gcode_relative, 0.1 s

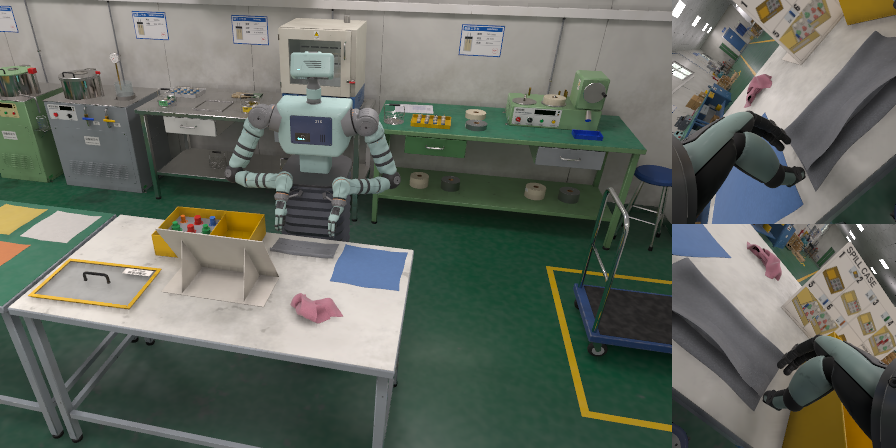R 277 -99 76, 0 0 -100, 100 -8 0, 34, tips 12 16 105, 18 63 105, 3 63 106. L 288 135 75, 0 0 -100, -100 8 0, 35, tips 12 -15 104, 18 -63 105, 3 -63 105. Base. Camera 2186 444 1232, -85 -13 -50, -16 99 1

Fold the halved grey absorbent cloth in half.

T1 G91 G1 X0.9 Y2.4 Z4.9 A0.0 B0.0 C0.8 S36.1
T2 G91 G1 X1.9 Y5.9 Z4.9 A0.0 B0.0 C0.0 S36.1
